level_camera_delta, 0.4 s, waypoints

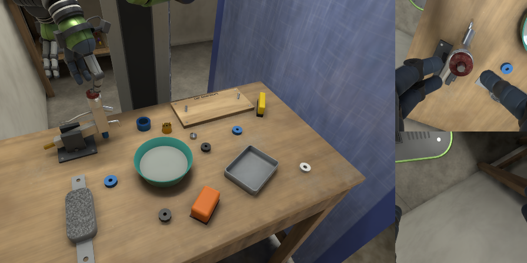R -424 457 755, 0 98 -18, 3 -18 -98, 126, tips 0 -75 146, 12 74 147, -12 74 147. L -241 358 521, 0 100 0, 74 0 -67, 40, tips 0 29 145, 12 -28 146, -12 -27 147. Camera 563, 4 70 71, 100 -6 0

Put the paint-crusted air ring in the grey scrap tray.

R500500500i500500500m500500500 L500524500500498500501t500500501i500500500m500500500
